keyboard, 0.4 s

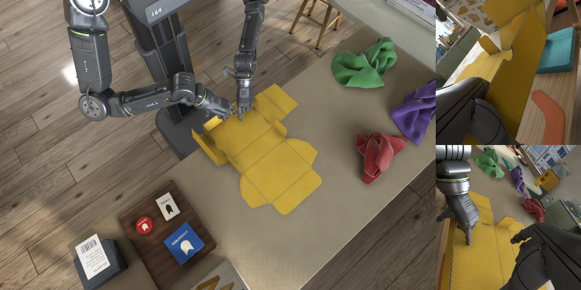R -33 789 444, 2 100 -2, 100 -2 -2, 61, tips 13 -10 103, 13 89 104, 5 37 62, -8 34 56, -18 33 50. L 42 936 546, 0 100 -5, 1 5 100, 61, tips 13 11 103, 13 -90 103, 6 -36 62, -9 -34 56, -18 -33 50. Base. Camera 944, -5 92 38, 100 6 0

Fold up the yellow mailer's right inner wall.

R> a14 f47 w12 i1 e6 L> x16 thumb 1 -1 0
